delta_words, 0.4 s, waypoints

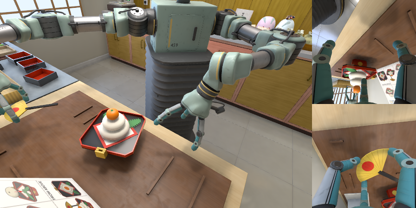R -509 392 416, 0 100 0, 94 0 33, 88, tips 0 -19 147, 59 35 146, -59 35 146. L 97 390 358, -38 92 -4, 55 19 -81, 142, tips 0 82 146, 71 -41 147, -71 -41 146. Base. Camera 515, 3 63 78, 100 -5 0

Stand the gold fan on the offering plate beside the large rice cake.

R left 1 down 2 near 1 close 15t500511495i495492501m505492501 L left 2 down 1 near 1 tipaway 0 close 1t500500500i500500500m499499500 B499604465
